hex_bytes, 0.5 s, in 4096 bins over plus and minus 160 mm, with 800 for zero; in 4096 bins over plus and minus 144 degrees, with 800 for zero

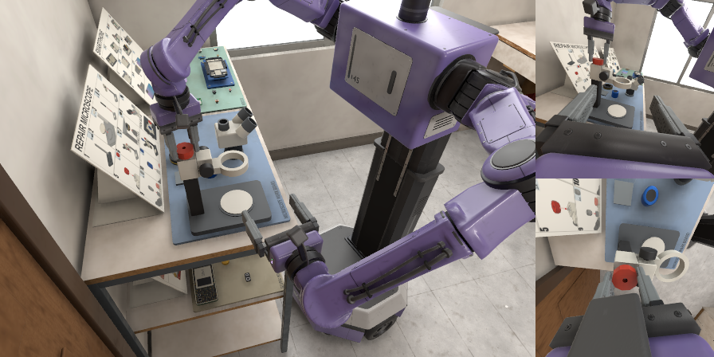R -195 525 638, 0 100 -1, 84 0 54, 42. L 5 540 463, -42 0 91, 91 0 42, 94. Base. Camera 1607, 0 70 72, 100 0 0

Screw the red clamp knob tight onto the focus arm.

7FD7FB7FC803800997A2B800800800800800800000800800800
